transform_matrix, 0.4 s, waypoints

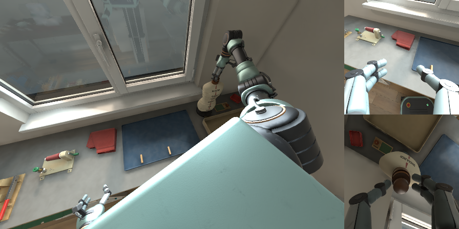R 469 -665 397, 0 0 -100, -27 96 0, 44, tips 0 -31 145, 12 30 146, -12 30 147. L 304 240 272, 77 -3 -63, -3 -100 1, 63, tips 0 41 145, 12 -39 146, -12 -40 146. Base. Head -35 56. Camera 110 -43 905, 46 -32 -83, -57 -82 0
right matrix: -0.964 -0.266 0.004 0.469 -0.266 0.964 -0.002 -0.665 -0.003 -0.003 -1.000 0.397; gripper: 0.044; thumb: 0.000 -0.031 0.145; index: 0.012 0.030 0.146; middle: -0.012 0.030 0.147
left matrix: 0.632 -0.030 0.774 0.304 -0.011 -0.999 -0.030 0.240 0.775 0.010 -0.632 0.272; gripper: 0.063; thumb: 0.000 0.041 0.145; index: 0.012 -0.039 0.146; middle: -0.012 -0.040 0.146
base: 0.000 0.000 0.000
head: -0.611 0.977

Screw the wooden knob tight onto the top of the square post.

right matrix: -0.948 -0.320 0.002 0.469 -0.320 0.948 0.001 -0.666 -0.002 0.000 -1.000 0.397; gripper: 0.036; thumb: 0.000 -0.026 0.145; index: 0.012 0.025 0.146; middle: -0.012 0.025 0.147
left matrix: 0.631 -0.030 0.775 0.304 -0.010 -0.999 -0.031 0.240 0.776 0.011 -0.631 0.272; index: 0.012 -0.040 0.146
